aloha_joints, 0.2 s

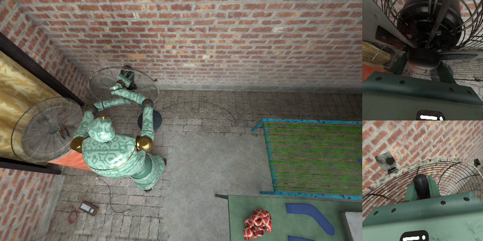R joints 98 4 -82 75 48 -121 -32, 674 -65 1288, 89 -43 -12, -44 -80 -41, 26. L joints 89 7 -101 75 66 -104 -78, 644 70 1024, 73 35 -59, 6 -89 -45, 72. Torso joints 372. Base. Camera -260 -539 2359, 40 3 -91, -1 -100 -4
[1.553, 0.116, -1.756, 1.307, 1.146, -1.823, -1.358, 0.66, 1.712, 0.073, -1.433, 1.307, 0.832, -2.106, -0.558, 0.24, 0.372, 0.000, 0.000, 0.000]

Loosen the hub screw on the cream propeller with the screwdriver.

[1.552, 0.116, -1.756, 1.307, 1.147, -1.821, -1.360, 0.58, 1.715, 0.073, -1.435, 1.298, 0.836, -2.088, -0.576, 0.00, 0.372, 0.000, 0.000, 0.000]
